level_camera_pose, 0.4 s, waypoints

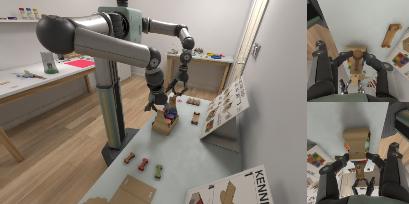R 46 414 598, 17 94 29, -87 0 50, 37, tips 0 -29 145, 23 84 143, 0 25 146, -23 77 145. L 175 422 825, -14 95 -26, 87 0 -49, 18, tips 0 19 143, 23 -85 142, 0 -17 145, -23 -77 145. Base. Camera 566, 1 51 86, 100 -2 0
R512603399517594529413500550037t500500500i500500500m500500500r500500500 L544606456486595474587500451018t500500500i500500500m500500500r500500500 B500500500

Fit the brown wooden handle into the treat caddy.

R516603407517594530413500550021t500511497i500505497m500484495r500501500 L544605456486595474587500451004t500471485i500497497m500541475
